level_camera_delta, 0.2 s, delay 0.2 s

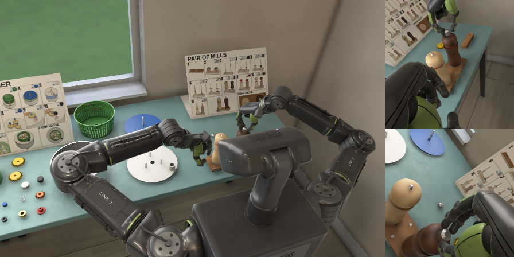R 266 892 1001, 1 100 -1, -73 2 68, 18, tips 14 31 124, 24 63 125, 6 63 125, -10 41 62, -22 40 56. L 101 861 790, 35 92 -16, -41 0 -91, 13, tips 18 -27 107, 17 -67 108, 6 -44 74, -10 -40 66, -22 -39 59. Base. Camera 1079, 4 67 74, 100 -6 0

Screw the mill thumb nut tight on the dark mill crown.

R500501502500409502501t501499501i500500500m500500500r500499503l501499502 L499501500500500500499t499500499i500500500m500500500r500500500l500500500 B500500500
